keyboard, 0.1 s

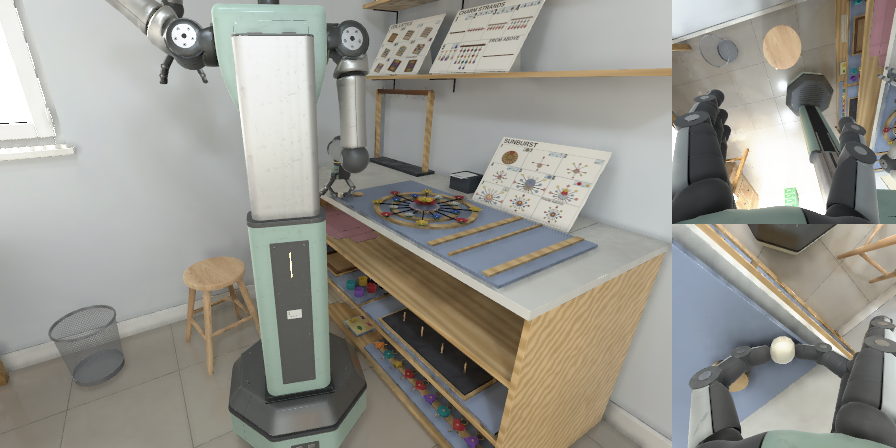R 13 495 1524, 0 100 -1, -96 0 28, 21, tips 0 -22 128, 23 95 136, 0 17 129, -23 91 139. L -578 -7 1446, 0 100 0, 98 0 19, 126, tips 0 76 145, 23 -74 147, 0 -74 147, -23 -74 147. Base. Camera 1308, -1 38 92, 100 2 0

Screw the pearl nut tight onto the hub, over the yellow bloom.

R> x15 index 0 -1 1 middle 0 -1 0
